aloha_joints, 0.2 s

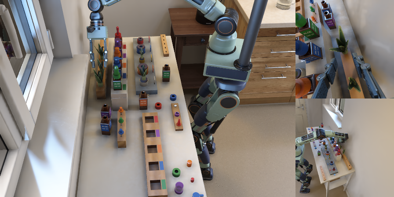R joints 4 56 29 63 9 67 -96, 617 255 157, -15 51 -85, 96 27 -1, 46. Torso joints 404. Base. Camera 106 1361 1067, 16 -70 -69, -97 -23 0
[0.077, 0.983, 0.505, 1.095, 0.159, 1.166, -1.674, 0.33, 0.404, 0.000, 0.000, 0.000]

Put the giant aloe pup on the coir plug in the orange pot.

[0.046, 1.034, 0.507, 1.097, 0.144, 1.116, -1.700, 0.33, 0.404, 0.000, 0.000, 0.000]
